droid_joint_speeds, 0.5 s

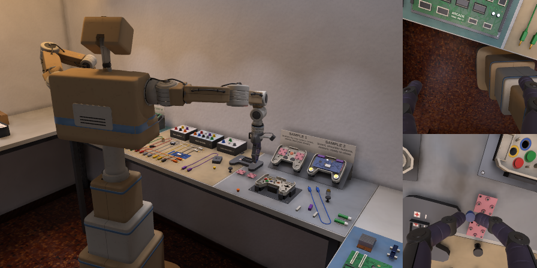R joints 98 82 -114 76 -74 5 -89, 277 -623 86, 0 0 -100, -99 10 0, 11, tips 0 -14 146, 0 14 147. L joints 127 47 -125 127 -70 15 -105, 316 313 202, 0 0 -100, 0 -100 0, 126, tips 0 75 146, 0 -74 147. Torso joints 585. Base. Camera -1263 -894 793, 88 32 -35, 34 -94 0

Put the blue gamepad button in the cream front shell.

[-0.10, 0.23, -0.06, -0.53, 0.09, 0.19, -1.41, 0.93, 0.000, 0.000, 0.000, 0.000, 0.000, 0.000, 0.00, 0.00, 0.00, -0.01, 0.00, 0.00, -0.01, 0.00, 0.000, 0.000, 0.000, 0.000, 0.000, 0.000, 0.000, 0.000, 0.000, 0.000]
